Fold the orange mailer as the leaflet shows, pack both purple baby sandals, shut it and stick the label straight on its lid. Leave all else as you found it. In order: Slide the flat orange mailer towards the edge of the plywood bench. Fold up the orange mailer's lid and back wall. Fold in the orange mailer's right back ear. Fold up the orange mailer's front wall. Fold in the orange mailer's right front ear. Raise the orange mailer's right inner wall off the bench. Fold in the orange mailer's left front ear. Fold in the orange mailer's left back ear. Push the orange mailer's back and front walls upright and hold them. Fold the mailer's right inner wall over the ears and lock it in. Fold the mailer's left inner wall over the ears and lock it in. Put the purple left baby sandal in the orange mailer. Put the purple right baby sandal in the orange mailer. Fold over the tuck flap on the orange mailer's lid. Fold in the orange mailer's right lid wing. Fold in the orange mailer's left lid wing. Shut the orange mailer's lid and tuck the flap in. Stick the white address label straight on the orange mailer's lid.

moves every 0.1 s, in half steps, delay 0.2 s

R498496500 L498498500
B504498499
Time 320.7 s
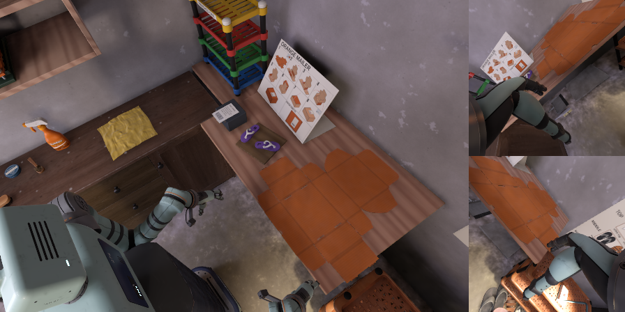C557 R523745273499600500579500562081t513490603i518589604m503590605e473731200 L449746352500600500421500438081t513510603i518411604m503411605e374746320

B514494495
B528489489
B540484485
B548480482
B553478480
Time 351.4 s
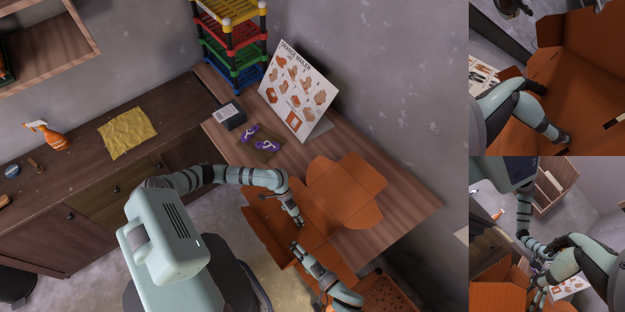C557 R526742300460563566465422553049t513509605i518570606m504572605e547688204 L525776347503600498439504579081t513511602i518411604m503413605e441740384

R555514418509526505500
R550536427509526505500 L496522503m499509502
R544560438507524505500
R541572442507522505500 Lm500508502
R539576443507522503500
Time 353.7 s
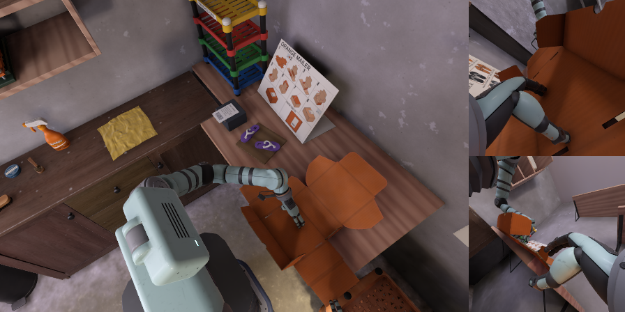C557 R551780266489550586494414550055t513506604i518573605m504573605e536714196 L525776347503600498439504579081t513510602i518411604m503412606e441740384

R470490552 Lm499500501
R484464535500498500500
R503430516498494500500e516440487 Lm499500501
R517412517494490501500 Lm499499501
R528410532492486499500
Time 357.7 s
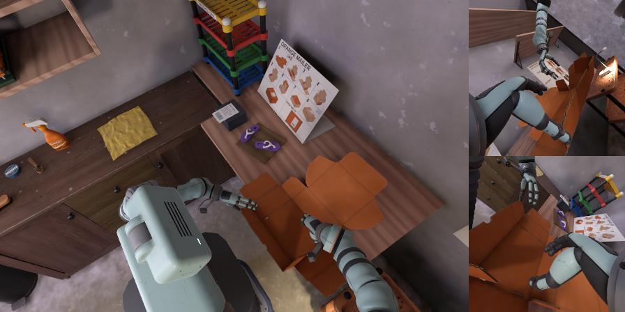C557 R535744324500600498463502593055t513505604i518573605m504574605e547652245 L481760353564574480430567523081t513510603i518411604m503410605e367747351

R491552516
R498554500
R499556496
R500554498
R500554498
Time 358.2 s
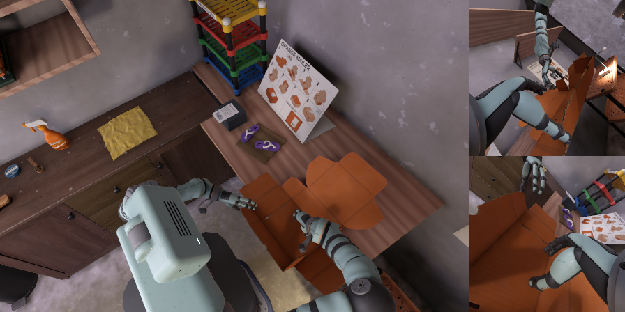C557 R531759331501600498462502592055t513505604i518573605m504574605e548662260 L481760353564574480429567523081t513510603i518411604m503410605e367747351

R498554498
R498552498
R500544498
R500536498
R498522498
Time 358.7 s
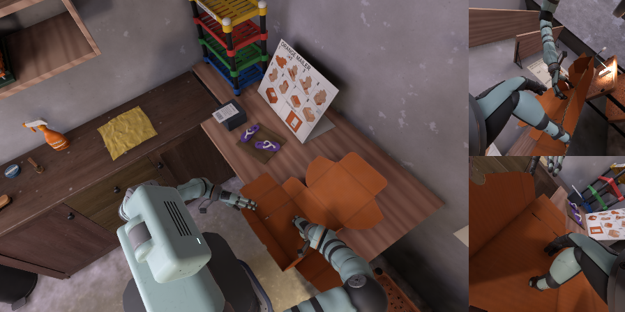C557 R531774331500600498462502592055t513505604i518573605m504574605e549674263 L481760353564574480429567523081t513510603i518411604m503410605e367747351

hold
Ri500502501
Ri501502501m500501502
Rt501500501 L502498502
Ri501503501
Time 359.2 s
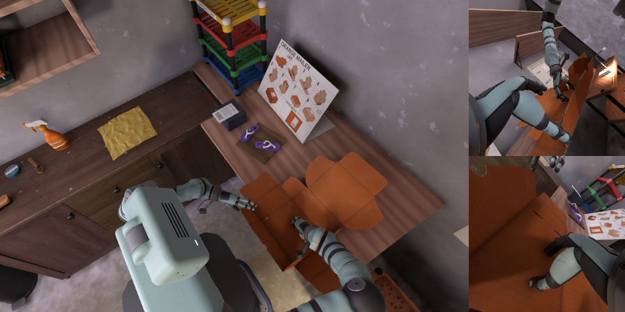C557 R531776332500600501462500593054t512505604i517572605m503572604e550678263 L480760352564574480430567523081t513510603i518411604m503410605e367747351

Rm500502502 L502496502
Rt501501500i501504500m500503501 L503496504
hold
Ri501505500
hold
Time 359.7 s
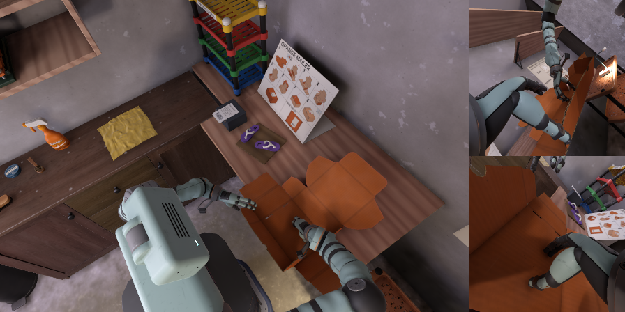C557 R531775332500600501462499592054t513505604i518572605m504572605e550678263 L481760353564574480430567523081t513510603i518411604m503410605e367747352

Ri501505501m499503502
R499520496 L504500497
R499518496496500501500 L508506488
R499516496496500501500i501506500m499504501 L513512480500498500500e512514474
L514514475e513516467
Rt501500501 L518512485
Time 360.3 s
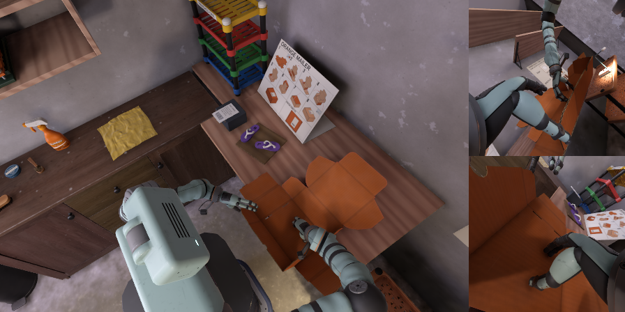C557 R531775331500600502462498592054t513506604i517572606m504573605e550679262 L482761351564574480430567523081t513510603i518411604m503410605e368748351

L528506511
Rt501499501i502505499 L540502534498506500500
Ri501504499m500503501 L551500538498520498500
Rt501506500i499498500m500499500 L558498529499532496500
Rt501515499i499491501m501496500 L563496512499540496500e586504577
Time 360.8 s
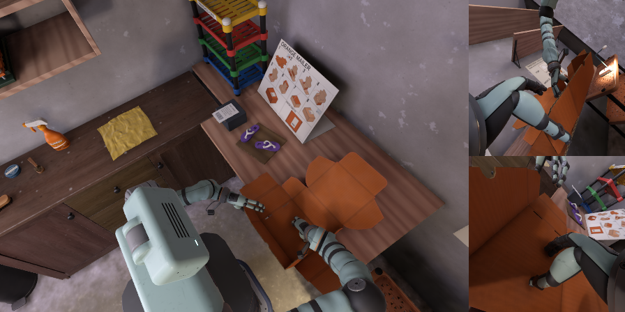C557 R531775331500600500462500592056t512506605i519577606m503573605e550678263 L489764353564574477431567525081t513511603i518411604m503410605e375752352

R501516496t502525496i499484500m500493499 L562494494497542496500t499500500
Rt502527495i499483500m500492499 L557494476497542496500
Rt502522497m500494500 L551496463497540496500
Rt501506499m500500501 L541498454497538496500t499498501
Rt499481503i499495500m500505502 L529500446498536498500
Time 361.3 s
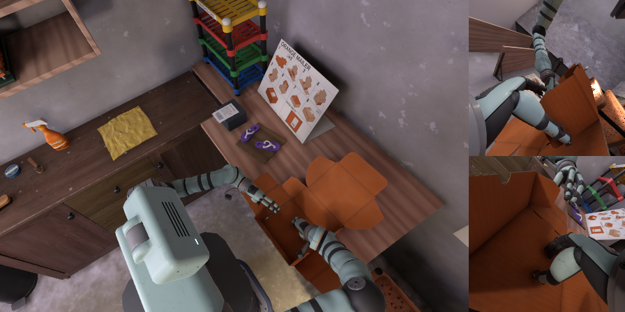C557 R531776332500600501462499592030t514527602i518574605m503565604e550678262 L506763350552570451449571549081t513512603i518411604m503410605e402753373

Rt499477503i499498500m500508501 L518502440500534500500t500497501
Rt499479502m500509501 L508502438500532500500
Rt499478501m500510501 L498504438500530500500
Rt499478500m500508501 L486504442500530502500
Rt499480499 L475502445500528502500
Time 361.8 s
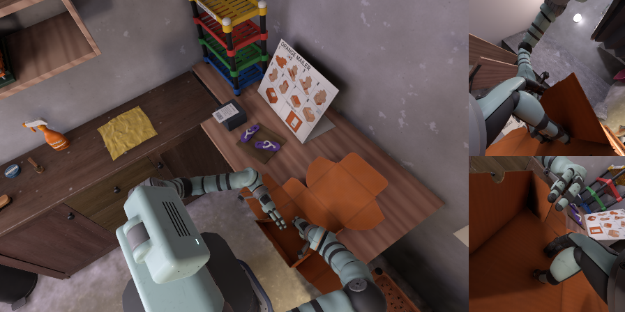C557 R531775332500600500462500592043t513516604i518571605m503571605e550678262 L509764334535569437468572562081t512510603i518411604m503410605e417752375

Rt499481499i500502500m500507501 L474498456500522500500
L484490476500512500500t502499500
Rt500502500 L497474494
Rt501509501 L503444506
R500514498496500499500t501510501i499500501 L504416510t503500500
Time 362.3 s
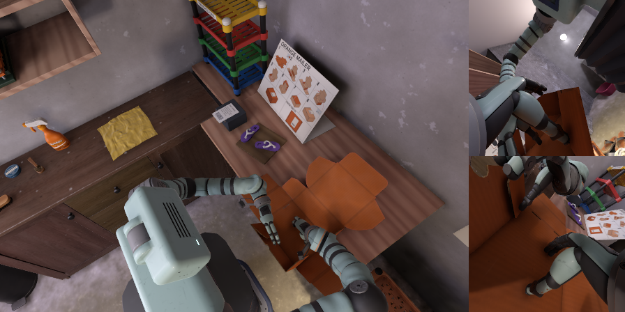C557 R531776331499600502462498592066t512495603i518573605m503574604e550679262 L504763325524570433478571566081t511510603i518411604m503410605e420752375

Rt501510501 L506406509
Rt501510501 L508416523498498498500t501500500
Rt501510500 L516444556495486497500t499501500
Rt501510500 L523470587493476495500
Rt501510500i500498500m501502502 L525482601491474495500
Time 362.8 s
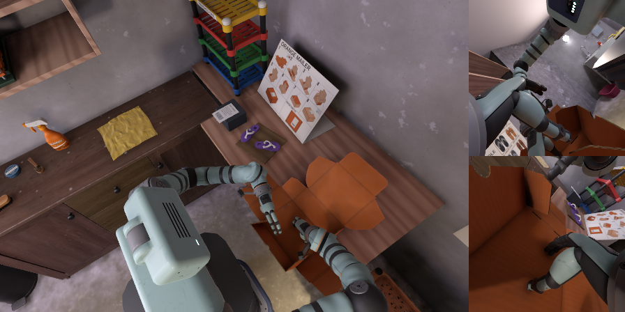C557 R531776331500600501462499592061t512501604i518575606m503576605e550678262 L507741332527569433476572565081t514510603i518411604m503410605e422745385

Rt501510500i500497500 L528484603491472495500
Rm501501502 L528484603493472495500
Ri499497500 L527484601493472495500
R497516496m500501502 L527484599493472493500
Rt500506501i499497500 L529494597493472493500
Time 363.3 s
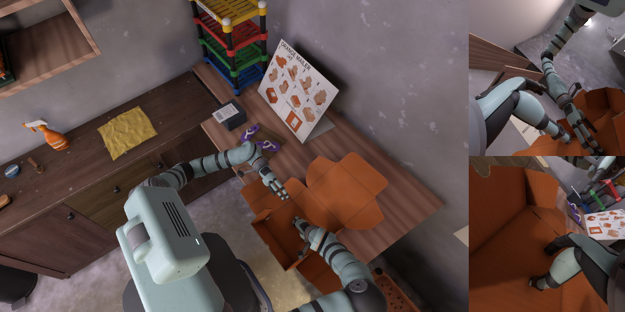C557 R531775332500600501462499592055t513506604i518574606m504575605e550678262 L514737357545563437465577553081t513511603i518411604m503410605e419743388

Ri500497500m500501502 L533524588495476495500
Rt500505501m500500502 L535554577495480497500
Rt500504501 L538568571496482499500
L538572569498482498500
Rt500503500i500501500 L540570570497482496500
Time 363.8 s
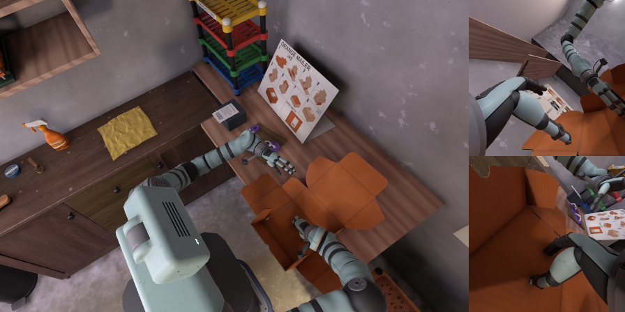C557 R531775332500600501462499592052t513508605i517571605m503574605e550678262 L523744384561557445459582539081t513511603i518411604m503410605e425743386

Ri500502500 L535562561498484498500e562496483
Rt500502499 L519538531500490500500
Rm501500501
hold
Rt499502500
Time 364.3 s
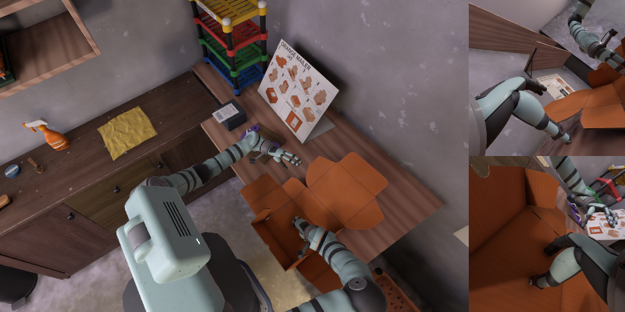C557 R531775332500600501462499592053t513507605i517572605m504574605e550678263 L530757396568554450457584533081t513511603i518411604m503410605e436742384

Rt499501500m500499501
hold
Ri501501500 L501500496
Rt499500501
hold
hold
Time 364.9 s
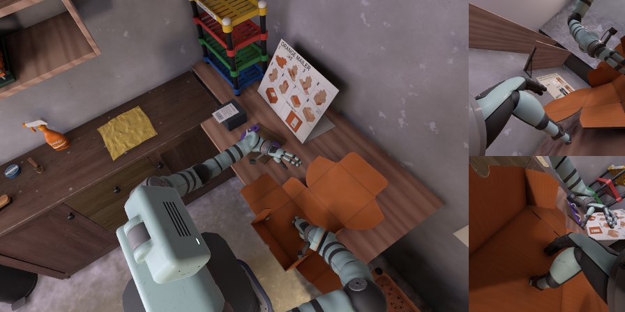C557 R531775332500600501462499592054t513507604i517572605m503574605e550678262 L530757395568554451457584533081t513511603i518411604m503410605e436743383

hold
Rt499499500m500499502 L512530488
L523556478
Ri500502500 L527542469500498500500
Rt499499500 L525516465
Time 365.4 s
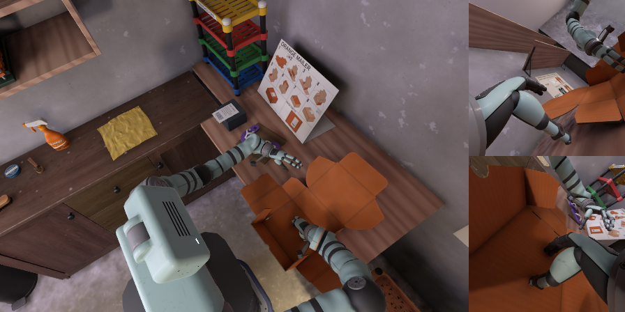C557 R531775332500600500462500593054t513507605i518573605m503573605e550677263 L532762394568554451457584533081t513511603i518411604m503410605e437743383

Ri500501500 L521504468
Ri500499500 L513496471500500502500
Rt499498500 L495480472503502504500
L479464469505506505500
L479454461508510511500
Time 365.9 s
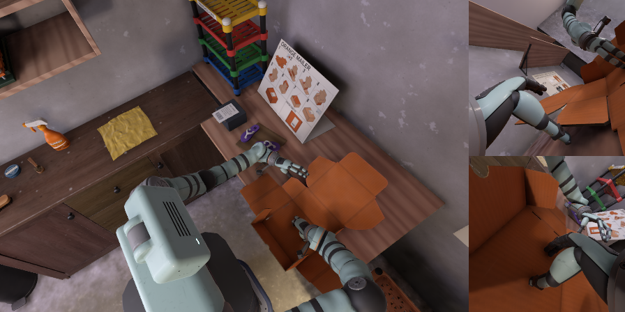C557 R531775332500600501462499592054t513506605i518574605m503573605e550678263 L536764385567556451455583533081t511512603i518411604m503410605e439746377

L488452455511514514500t502499501
Rm501500501 L500456449511514514500
L507462444513514514500t501497501
Rt499498499 L519470442515512516500t501497501
L529478442515508518500t501497501
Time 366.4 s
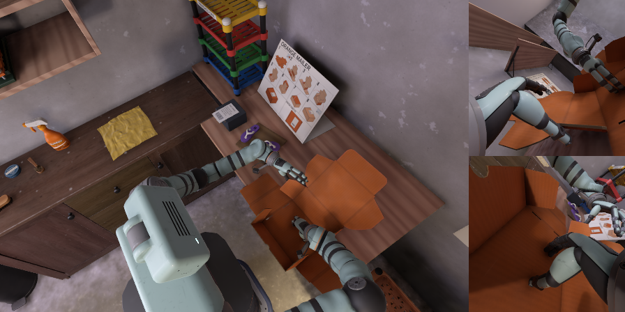C557 R531775332500600501462499593054t513506605i518573605m503573605e550678263 L533753373554568451450573547081t513512603i518411604m503410605e433745382

L537490443517506517500
Rt499498500i499500500m501500502 L542500446517506517500t500497501
L544512450517506515500
L543522456517504515500
L542530462517504515500t499498500
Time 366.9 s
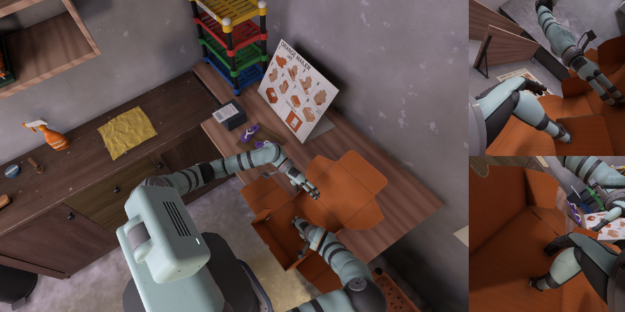C557 R531775332500600501462499593055t513506604i518573605m503573605e550678262 L541752360540582459444557559081t514511603i518411604m503410605e440740384

Ri500499500m501501502 L541538469517504515500
L539544477515504514500
L532544484514502510500
L516524489509502505500
L499494492
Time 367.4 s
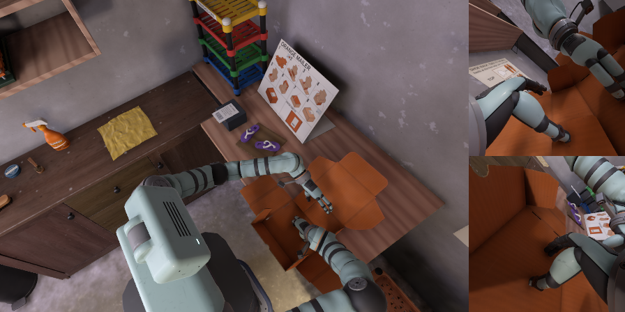C557 R531775332500600501462499593055t513506604i517573605m504573605e550678262 L552763352526592470440540569081t513509603i518411604m503410605e455735379

Rt498497501 L482460489
L470436481
L464428478
L466432481494498503500t500501500
Rt498496500m500501501 L478458504474484513500t500502500
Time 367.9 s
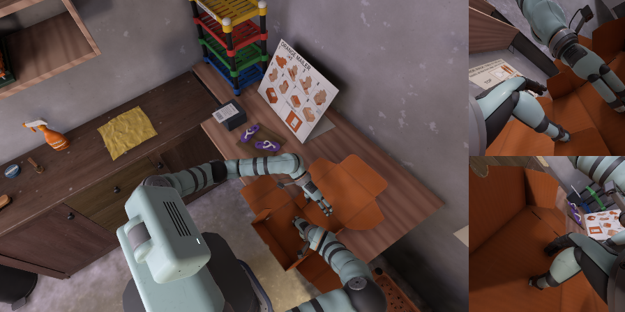C557 R531775332500600501462499593054t513506605i517573605m504573605e550677263 L548755349525593473439537570081t513509603i518411604m503410605e454734381

L489484528453470522500
Rt498496499 L493498542444466526500
L493502544442464528500
Rt498495499 L491500542442464528500
Ri500501500 L491500540442464526500
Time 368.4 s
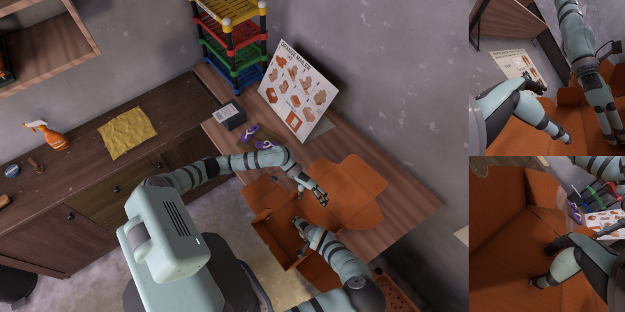C557 R531775332500600500462500593054t513506605i517573605m504573605e550677263 L543748354519580443418545535081t513511603i518411604m503410605e445736386

L490500538444464526500
L490502538444464528500
Rm500501502 L490502538444464528500
L490502536444464526500e458510505
Ri501501500 L490502536444464526500
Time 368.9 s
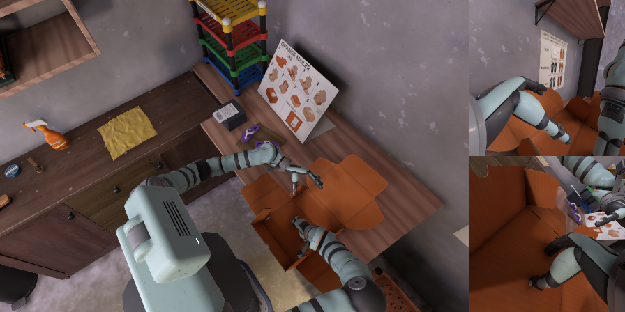C557 R531775332500600501462499593054t513506604i517573605m503573605e550678263 L540747365528546415405526483081t513511603i518411604m503410605e435740387

L488502537442464528500
L488500535444464528500
Rt498495500 L489500530447466525500
L495500517466478516500
Ri499500500m500502502 L501500504
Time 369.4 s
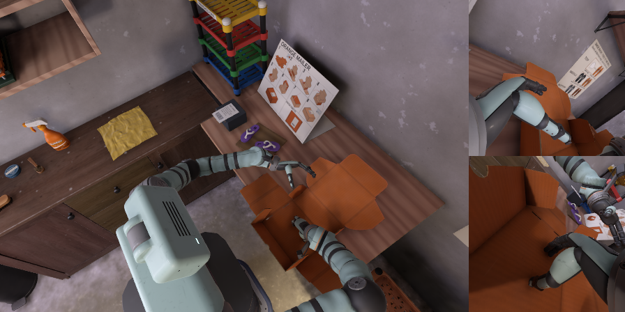C557 R531775332500600501462499593055t513506604i518573605m503573605e550678263 L538747374548512413414487450081t513511603i518411604m503410605e425741389

Rm501502502
L502498498
Rm501503502
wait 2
L502496498
Rt498495499
hold
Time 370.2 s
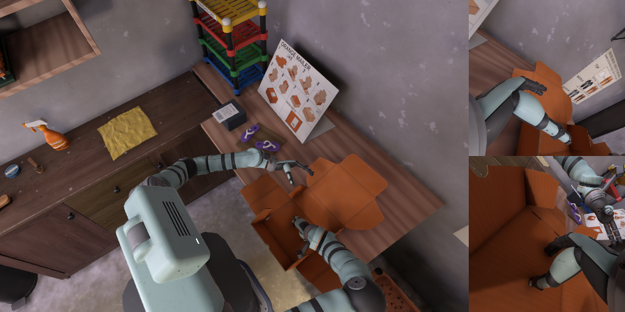C557 R531775332500600501462499593055t513506605i517573605m503573605e550678263 L537747376554505416418479447081t513511603i518411604m503410605e422740391

hold
Rm500503502 L512522488t500495501i500505501m500506500
L523546480
Rt499498500 L519554483t500496501i500505501m500506500
L512546486499500504500t500496500i500504500m500501500
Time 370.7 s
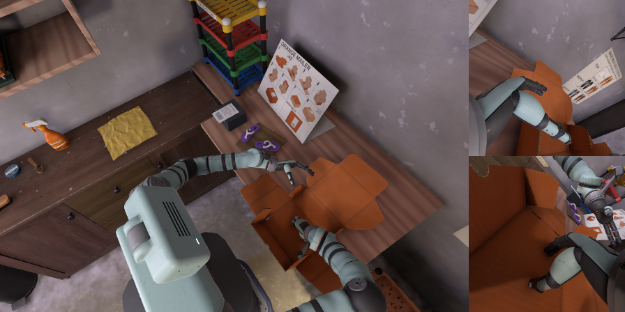C557 R531775332500600502462499593057t512503604i517573605m504573605e550678262 L538749375553505416418479447081t513510603i518412605m503411605e423741389

Rt500499500 L500522488486500525500t500489502i500507502m500503501
L490500488474500541500t500497500i500502500m500503500
L477490486481498530500t500492501i500504500m500504500
Rt500499501 L468486481497500507500t500483500i500510500m500507500
Rt500500501 L463482474511502484500t500501500i500498500m500501500
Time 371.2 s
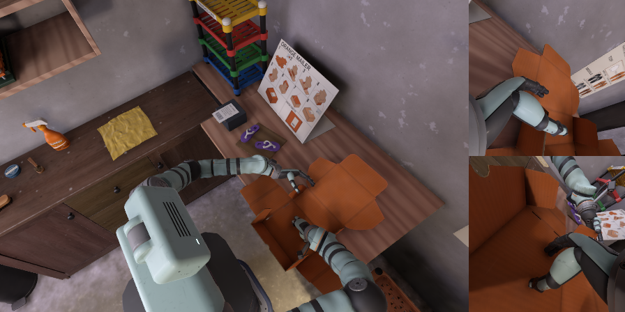C557 R531775332500600502462499592057t512504604i517573605m503574605e550678262 L540757371553505415423461450069t513500605i518420606m503417605e426739390

Ri501500500 L460482470519500470500t500506499i500496499
L458484469517500471500
Rt501501500 L458488469515500479500m500498500
L458492467508500488500i500499500
L456496465m499500500
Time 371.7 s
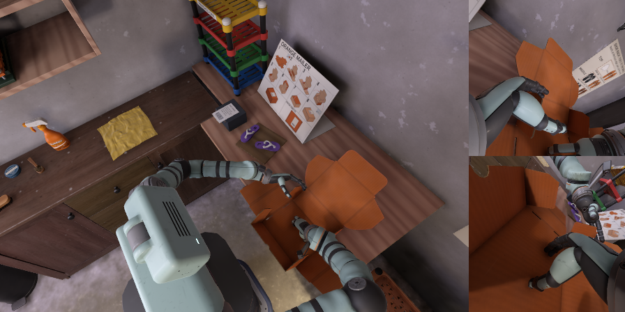C557 R531775332500600501462499592057t512504605i518573605m503573605e550678262 L528753363554505416419477447068t513500605i518420605m504419605e412742389

Rt501501500 L456502467498502502500
L458506469495502505500m498502500e468480516
L463506474495500507500e474482513
Rt502502500 L472504478e476492502
L485502486m497500501e487500498
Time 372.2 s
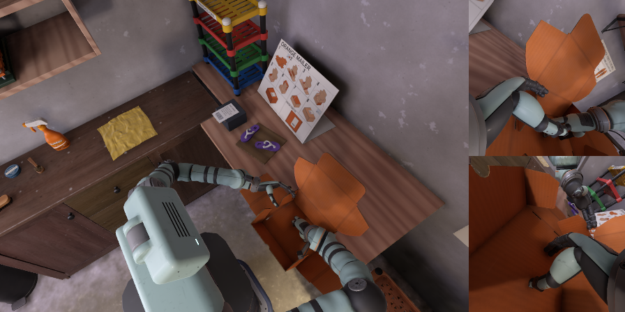C557 R531775332500600501462499592056t512504604i518573605m503574605e550678262 L517753355554505416418479446070t513502605i518419605m506419605e402739391

Re498506511 Lm496500501e498500500
Ri499500500
Re494504515 Lm497501500
Rt502503501m500501502 Le500500500
Re494504515
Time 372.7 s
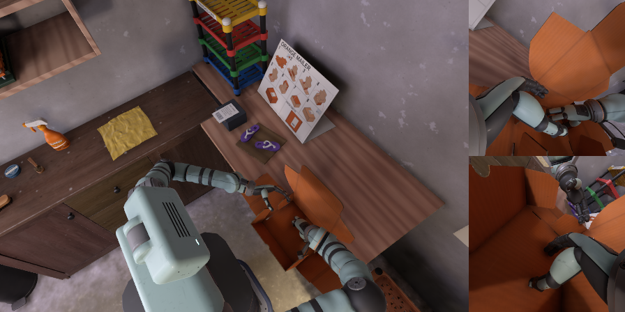C557 R531775332500600501462499592056t512504604i518573605m504574605e549677263 L514753353554506416419477446070t513502605i518419605m503420606e400739390

R499506494 Le500502500
R499478496 Lm499499499
R497446496498500502500t502502500
R491420493505500503500t500499499m500499499 Lm499497499
R484414487511502504500t499498499m500498498
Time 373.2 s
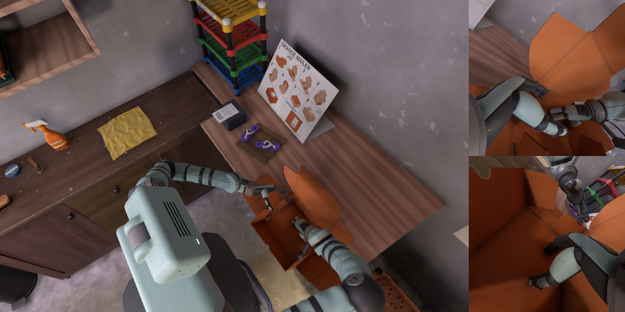C557 R532772331500600500462500592055t514507605i517573605m503575607e548671264 L514754353554506416419477446069t513502605i518419605m503422605e400739390

R473418482517502507500 L497500496498500502500m498496500
R458434477522502508500t499499500
R432464469524502510500
R413486464524500510500
R408494463522500508500e518574440
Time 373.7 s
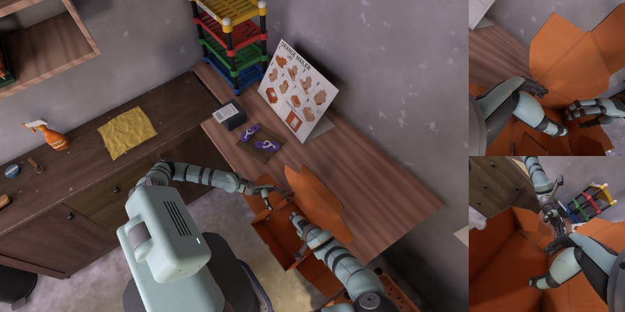C557 R525754328496599512464487592055t513506604i517573605m504573605e550662251 L514753353554505416419477447070t513502605i518419605m503419605e400739390

R407496465522502508500e515582447
R407496465522502510500e509586456
R413502466524502510500e501598459
R433524473524502510500
R454548481522502510500
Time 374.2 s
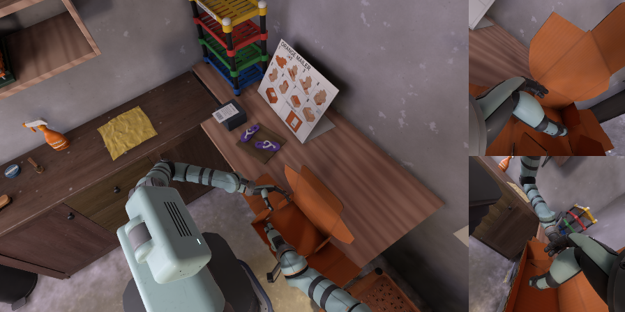C557 R498751318488593535468463587055t513506604i517573605m504573605e554686234 L514753353554506416419477447070t513502605i518419605m503419605e400739390

R469568487522500508500
R483574493519500507500
R505566503e461584462
R523546514e480542489
R535510525e499504504
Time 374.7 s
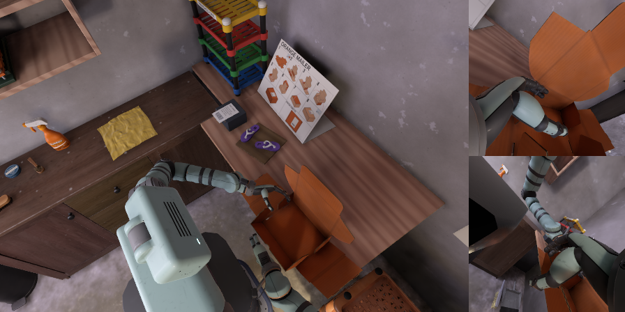C557 R489765316482584552472445579055t513506604i517573605m504573605e547714222 L514753353554506416419477447070t513502605i518419605m503419605e400739390

R541484527e510482510 L502504500499500496500e498522476
R541478526e512478510 L500510498503500483500m498499500e485572411
R536482522e510484510 L493512497505500469500e484594371
R525486514e505490507 L491512497506498466500e496574379
Re502496502 L496510499507498472500m499501500e506550406
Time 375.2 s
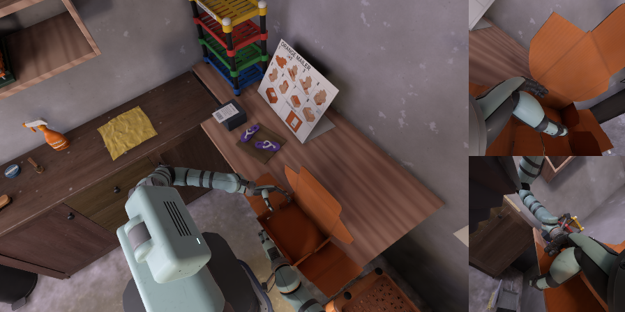C557 R499767322481583552472445578055t513506604i517573605m504573605e547715223 L514755353554502416417485446070t513502605i518419605m504418605e397751375

R502496502 L498508498508498478500
L499508496511498480500
R495490481m499501501 L499510496511496480500
R490478453 L499510496511498480500m500502500
R507464432 L499508494510498486500t495501500
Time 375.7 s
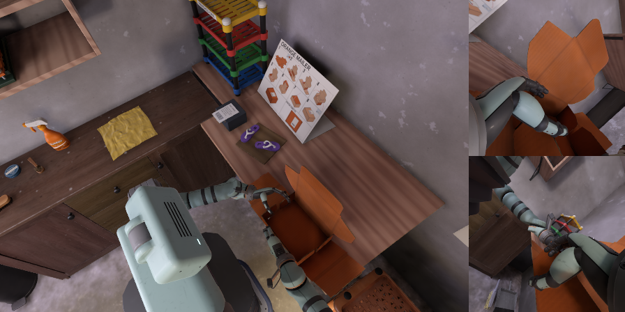C557 R501766324481583552472444578055t513506604i517573605m504573605e547714223 L513757352555497416417508445071t514502605i518419605m503418605e400759358

R533452421
R547446417500500502500m501500499 Lt491504499
R551448416 Lt489504499
R553468420506504501500 Lt488505498m499502500
R558492421513508502500 Lt486505498
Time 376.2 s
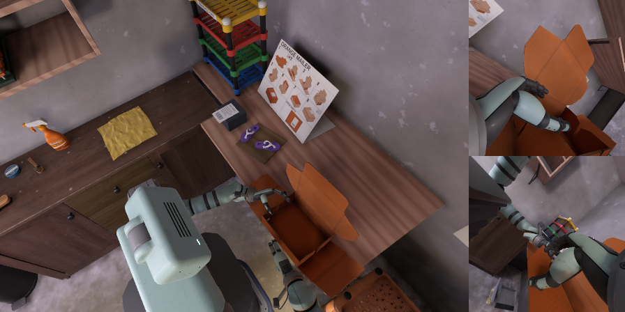C557 R507756306481583553473444578055t513506604i517573605m503574606e543705201 L514758352556497417419519445068t519499605i518419605m504419605e402761352

R565508418517512503500 Lt485505498
R571514417519514503500 Lt484505497
R573516417521516503500e415534452 Lt484505497
R573514415521516503500e425530464 Lt483505497
R578516424521516505500 Lt483506497
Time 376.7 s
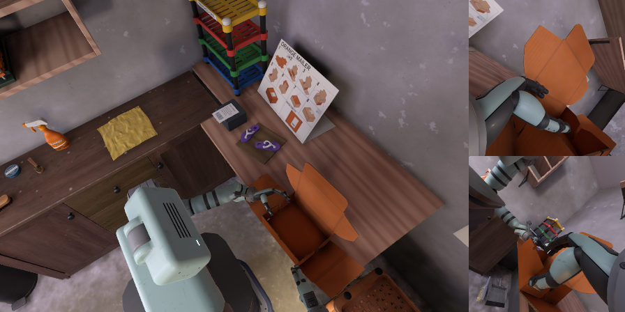C557 R524754284484576563480435574055t513506604i517573605m504574605e519710176 L514758352556497417419519445069t518501605i518419605m503420605e402761352

R588522444523518504500 Lt482507496
R595526464525520504500 Lt482506496m499500500
R603528476525522504500 Lt482506496
R581522488521518505500 Lt482506496
R538510498 Lt481506496
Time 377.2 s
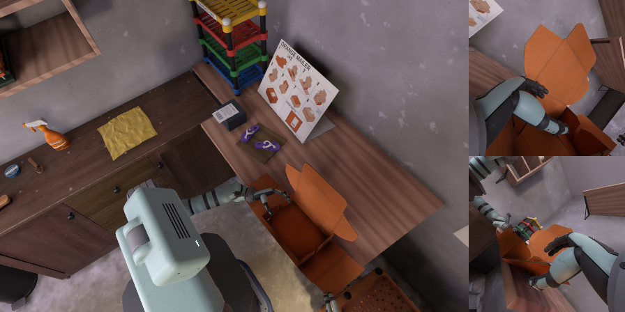C557 R547759267492561579493420560055t513506604i517573605m504574605e507721173 L514757351556497417419518445069t515501605i518419605m504420605e402761352

R509502503
Lt480506495
hold
R502512512 Lt481505495
R505538530500496500500
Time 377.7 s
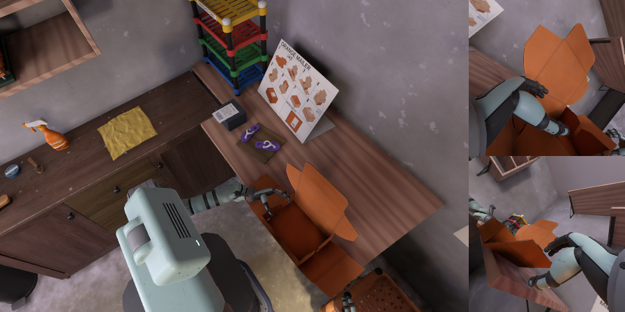C557 R558762265498553585499415553055t513506604i517573605m504574605e509728179 L514757351556497417419518445071t514502605i518419605m504419605e402761353

R500540547 Lt483505496
R489514557 Lt486505496
R481478554496496499500 Lt487505496
R478446550494490499500 Lt491503498
R478434550492482499500 Lt496497500i500504500m500502500
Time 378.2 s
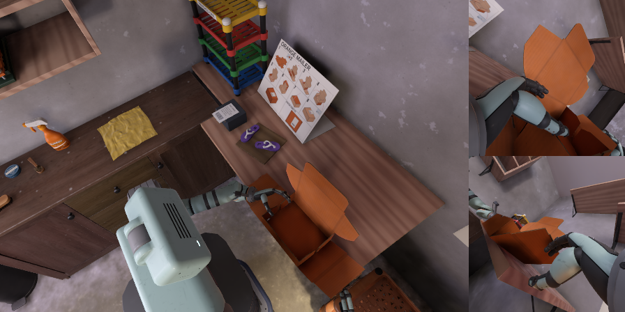C557 R557768276495553585498415553055t513506604i517573605m504574605e512733185 L514757352556497417419518445071t515502605i518419605m504419605e402761353

R477438559487472498500 Lt498492501i500506501m500504500
R475448569483466497500
R474456573481464493500 Lt494497500i500502500m499502500
R472468576476464490500 L498502500t493500500i500499500
R469480580469464487500i501501500 Lt493502500i500497500m499499501
